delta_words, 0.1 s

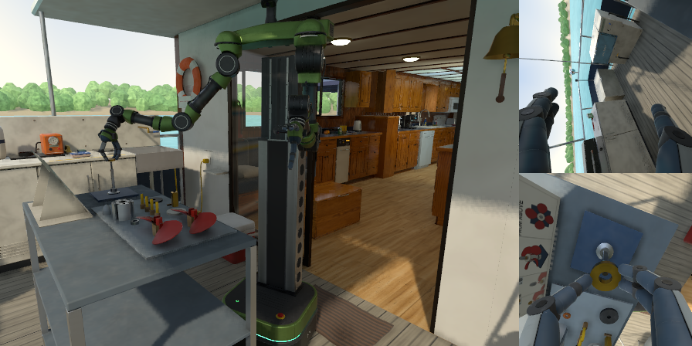R -781 250 1638, -1 100 2, 43 -1 90, 35, tips 0 -27 145, 12 26 146, -12 25 146. L 104 125 1078, -26 37 -89, 11 93 35, 126, tips 0 75 145, 12 -74 147, -12 -74 147. Base. Camera 456, 0 20 98, 100 0 0

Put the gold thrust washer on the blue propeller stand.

R right 1 down 17 near 1 close 15t500508498i500494499m500495499 L right 0 tipaway 0i500500500m500500500 B500500500
